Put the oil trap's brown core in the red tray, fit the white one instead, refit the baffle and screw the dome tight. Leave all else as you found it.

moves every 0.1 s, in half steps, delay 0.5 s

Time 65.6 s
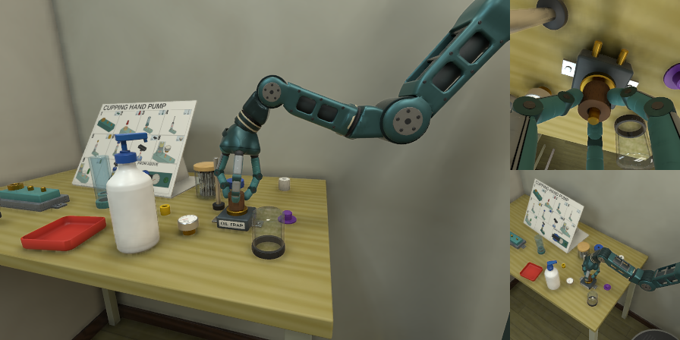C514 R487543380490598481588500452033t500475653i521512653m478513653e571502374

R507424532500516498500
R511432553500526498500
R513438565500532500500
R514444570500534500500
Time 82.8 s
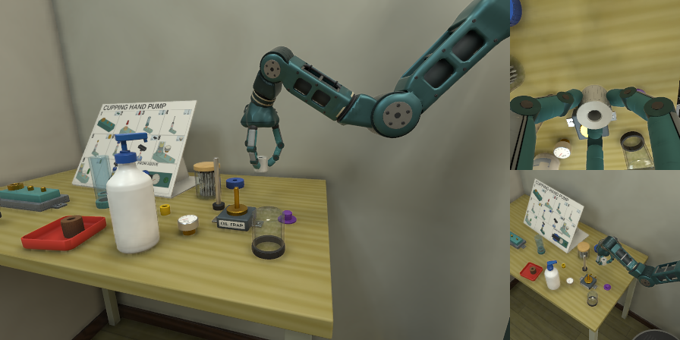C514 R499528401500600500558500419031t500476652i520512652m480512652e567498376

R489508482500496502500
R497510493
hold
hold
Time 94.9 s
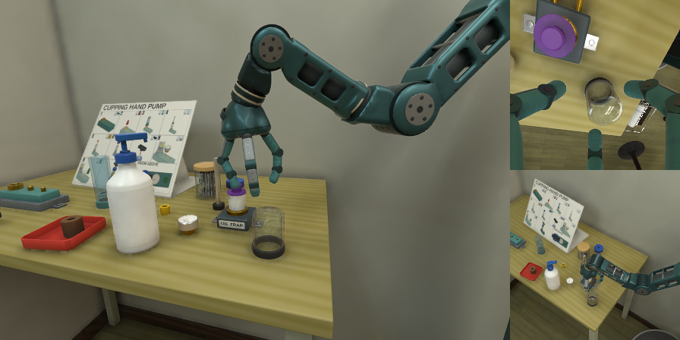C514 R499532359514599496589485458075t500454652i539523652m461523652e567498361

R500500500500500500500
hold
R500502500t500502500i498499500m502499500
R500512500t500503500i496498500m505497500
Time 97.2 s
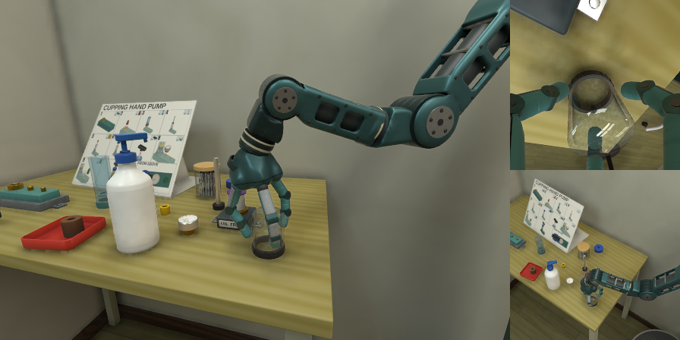C514 R503551351519598494593480470064t500460652i535520652m466520653e573502360

R500482500t500516495i480489493m520488492
R500460500t500518494i478487491m523487491
R500434500
R500416502
R495412507
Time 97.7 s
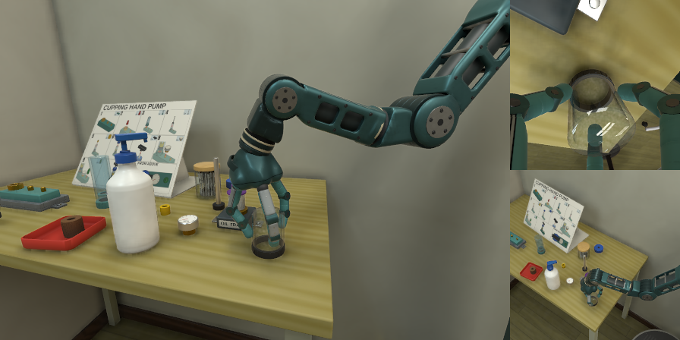C514 R503551351519598494593480470058t500462653i532519652m468518653e573502360

R489420516
R479442537
R467464557500498498500
R456480575
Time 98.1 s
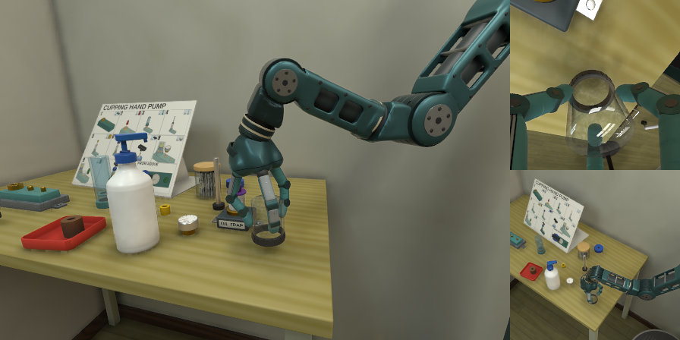C514 R503540351519598494593480470055t500464652i531518652m469518652e570500360

R450490587500498500500
R452494585
R458496574
R473504550
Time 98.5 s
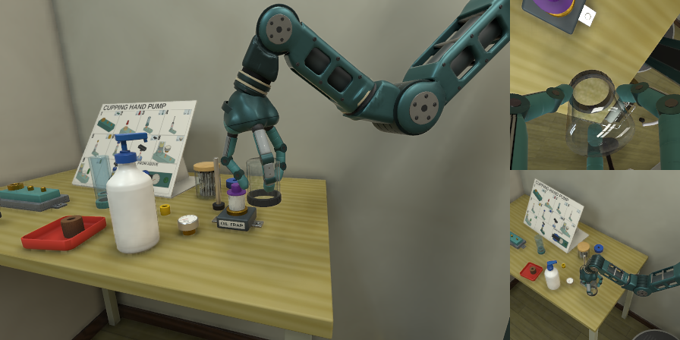C514 R501526355519598494593481470055t500464652i531518652m469518652e565496361

R485510526
R494508509
hold
hold
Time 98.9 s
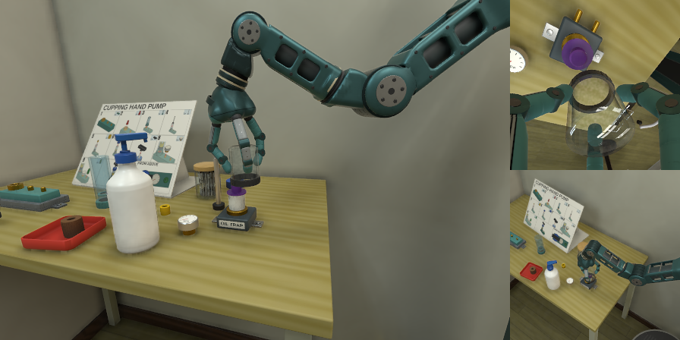C514 R491523373520598494594479472055t500464652i531518652m469518652e557488370

hold
R500516500
R500532500
R500536500
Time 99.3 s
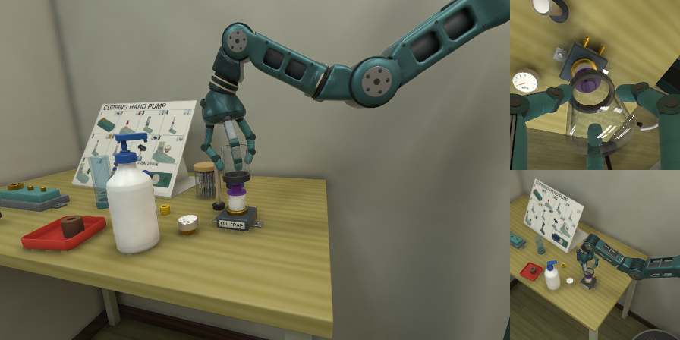C514 R486524380519598494594480472055t500464652i531518652m469518652e554485374

R498534500
R498534500500498502500
R500538500
R502538500
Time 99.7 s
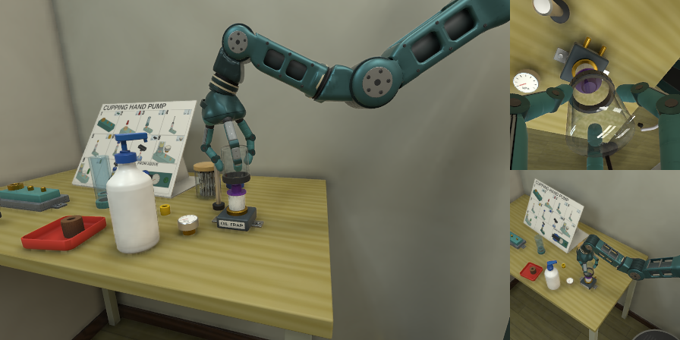C514 R486527380519598494594480472055t500464652i531518652m469518652e555486373

R502536500
R500526500
R500518500i480488492m521487492
Ri480488492m521487492
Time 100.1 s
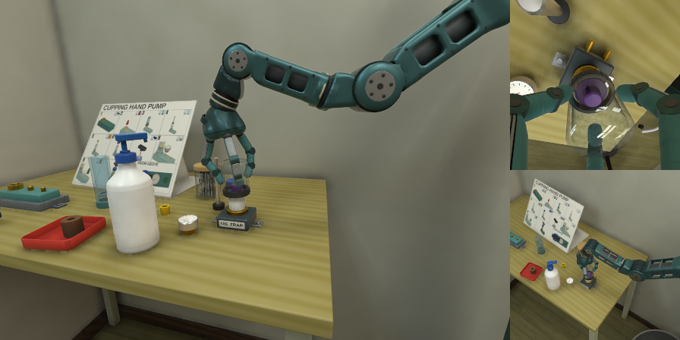C514 R486534380519598495594480472055t500464652i531518652m469518652e556487373

R500502502i480488492m522486491
Rm522486491
Rm522486491
R500502502500504500500m522486491
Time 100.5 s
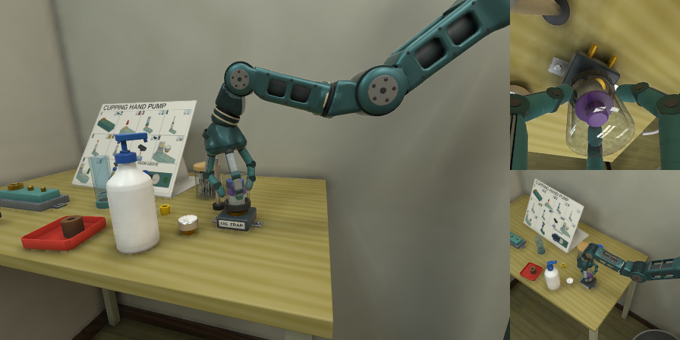C514 R486541380519598495594480473055t500464652i531518652m469518652e557489373

R499502504500524500500m522486491
R499502504498550498500m522486491
R501502504498576498500m522486491
R501502504500594500500m522486491
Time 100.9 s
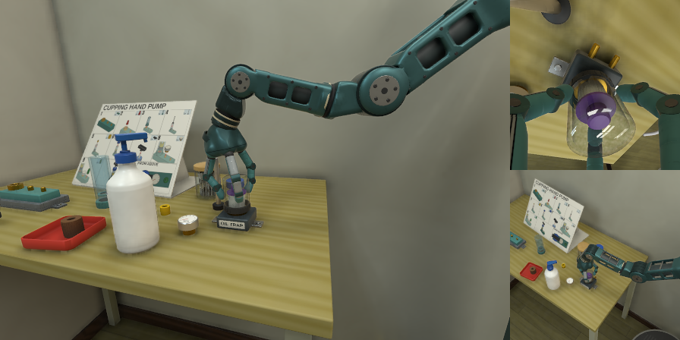C514 R486542380518598495594481472055t500464652i531518652m469518652e558489373

R501502504500602500500m522486491
R501502504500604500500m522486491
R501502504498604498500m522486491
R501502504498604498500m522486491
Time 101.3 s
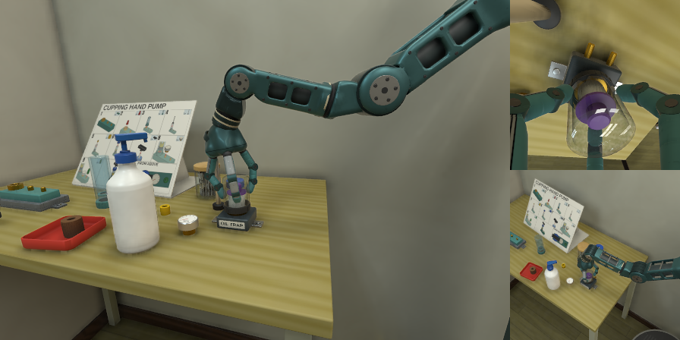C514 R486542380517598490584480449055t500464652i531518652m469518652e557488372

R501502504500604500500m522486491
R502502502500604500500m522486491
R502502502498604500500m522486491
R502502502498604500500m522486491
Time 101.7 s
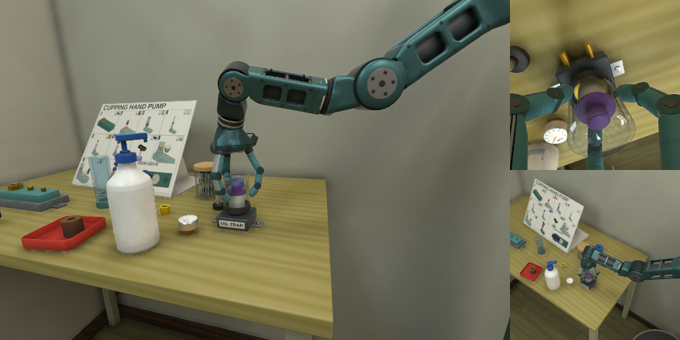C514 R486542380504598481525481405055t500464652i531518652m469518652e553484371

R502502502498604500500m521486491
R502502502498604500500m521486491
R500502502498604500500i479488492m521486491
R500502502498604500500m521486491
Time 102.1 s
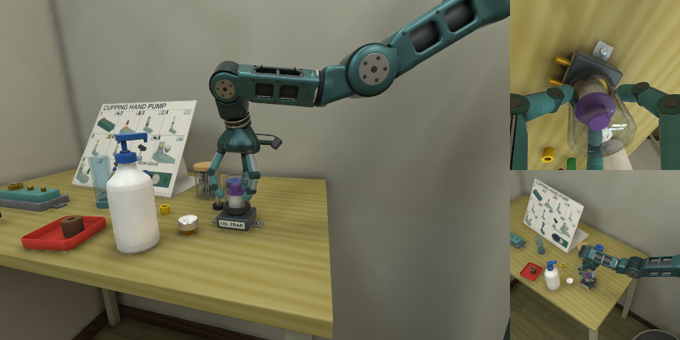C514 R487542380489598483451480415055t500464652i531518652m469518652e549477372

R500502502500604500500m521486491
R500502502500606500500m521486491
R498502502498606502500m521486491
R498502502498604502500m521486491
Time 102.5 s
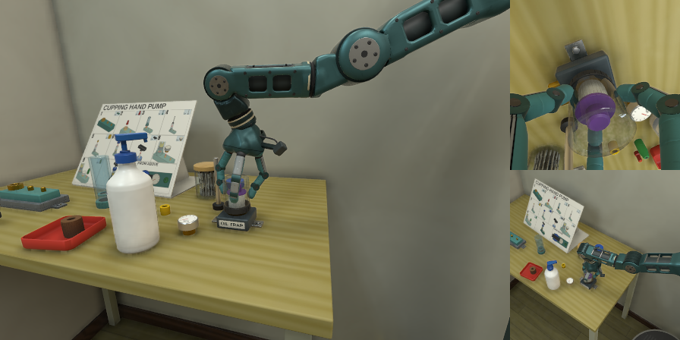C514 R487542380480598495405480475055t500464652i531518652m469518652e546471374

R498502502500604502500m521486491
R498504502500604502500m521486491
R498504502500604502500m521486491
R497502504500604500500m521486491
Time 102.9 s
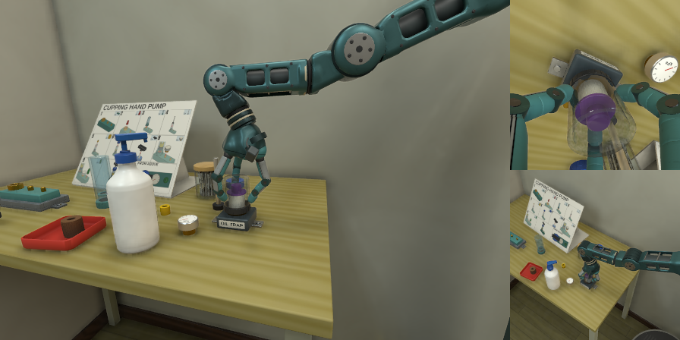C514 R487542380483598511415480549055t500464652i531518652m469518652e547473376

R497502504500604500500m521486491
R497504504500604502500m521486491
R497502504500604502500m521486491
R499502504500604502500m521486491
